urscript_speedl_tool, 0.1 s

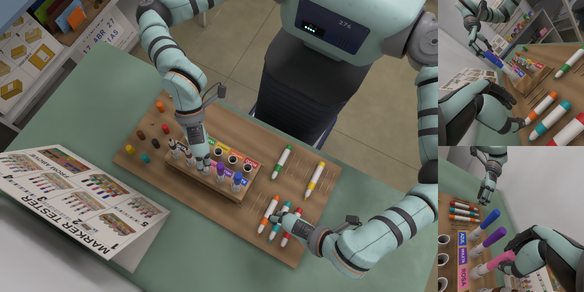R -49 721 232, 1 100 -6, 16 -6 -99, 16, tips 13 24 105, 18 54 105, 3 52 105. L 149 809 83, -15 98 9, 85 17 -49, 27, tips 12 -19 105, 17 -59 105, 3 -59 105. Base. Camera 922, -2 94 34, 100 2 0

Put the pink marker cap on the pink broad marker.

speedl(in_tool([0.001, -0.016, -0.055, 0.00, 0.00, 0.00]), a=5) # right
rq_move(189) # right
set_thumb([0.000, -0.022, 0.001]) # right
set_index([0.000, 0.000, 0.000]) # right
set_middle([0.000, 0.000, 0.000]) # right
speedl(in_tool([0.000, 0.000, 0.000, 0.00, 0.00, 0.00]), a=5) # left
rq_move(171) # left
set_thumb([0.000, 0.000, 0.000]) # left
set_index([0.000, 0.000, 0.000]) # left
set_middle([0.000, 0.000, 0.000]) # left
set_base([0.000, 0.000, 0.00])
